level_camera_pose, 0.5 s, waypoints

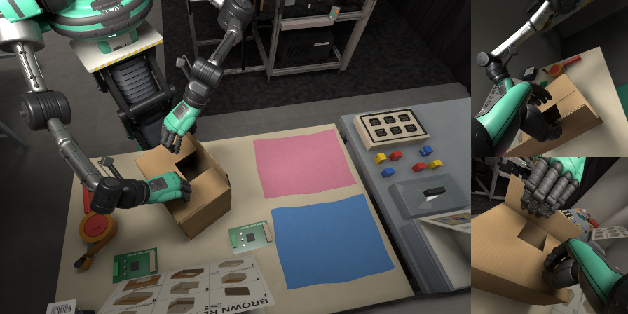R -169 701 297, 11 99 7, 84 -14 53, 7, tips 15 36 124, 21 59 125, 4 58 125, -12 59 122, -28 61 109. L -157 636 447, 0 100 0, 79 -1 62, 60, tips 15 -9 124, 21 -84 125, 4 -84 125, -12 -86 121, -28 -87 110. Base. Camera 1711, 0 86 51, 100 0 0
R458675324511599507584486553007t500500500i500500500m500500500r500500500l500500500 L461659362500600500579499562060t500500500i500500500m500500500r500500500l500500500 B500500500

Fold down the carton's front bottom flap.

R457678324511599508584487553020t495487502r500499500l500499500 L456662357500600501579499562049
